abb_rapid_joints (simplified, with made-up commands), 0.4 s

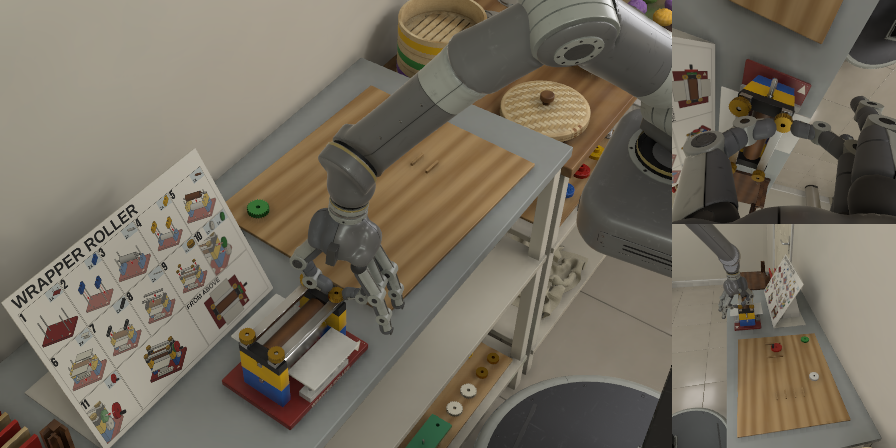R joints -65 44 -34 112 40 39 159, 477 332 144, 6 10 -99, -99 -13 -8, 17, tips 0 -22 158, 30 95 176, 0 18 159, -30 95 176. Torso joints 911. Base. Camera -48 1265 1397, 34 -61 -71, -88 -47 -2
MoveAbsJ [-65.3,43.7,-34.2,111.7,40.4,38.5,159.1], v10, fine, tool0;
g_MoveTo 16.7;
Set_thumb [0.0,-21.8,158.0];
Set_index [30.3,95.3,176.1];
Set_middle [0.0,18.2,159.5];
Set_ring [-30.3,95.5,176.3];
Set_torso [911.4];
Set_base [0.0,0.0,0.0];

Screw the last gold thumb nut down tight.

MoveAbsJ [-64.8,43.8,-33.4,111.5,40.1,38.4,157.4], v10, fine, tool0;
g_MoveTo 2.0;
Set_thumb [0.0,-18.7,156.5];
Set_index [30.3,95.0,176.3];
Set_middle [0.0,14.3,158.0];
Set_ring [-30.3,95.5,175.9];
